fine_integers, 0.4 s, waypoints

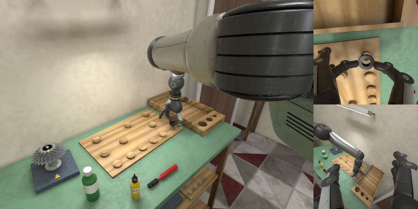R 512 -113 537, 51 81 -28, 85 -43 31, 126, tips 0 -75 145, 23 74 147, 0 74 147, -23 74 147. L 633 117 44, 0 0 -100, -94 -33 0, 32, tips 0 27 129, 23 -86 141, 0 -23 131, -23 -86 141. Base. Camera -116 427 603, 84 -24 -49, -27 -96 2
51243,-11339,53705,-17533,-13868,-15869,12610,0,-7530,14509,2303,7362,14674,0,7362,14674,-2303,7362,14674,63349,11665,4413,-25621,18167,-30,3203,0,2672,12888,2303,-8637,14091,0,-2301,13085,-2303,-8552,14121,0,0,0

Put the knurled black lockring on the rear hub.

51251,-11376,53687,-17531,-13875,-15877,12610,0,-7528,14510,2303,7360,14675,0,7360,14675,-2303,7360,14675,63323,11650,4918,-25629,18164,-19,1699,0,2192,12697,2303,-7850,14500,0,-1502,12756,-2303,-7810,14440,9,6,1
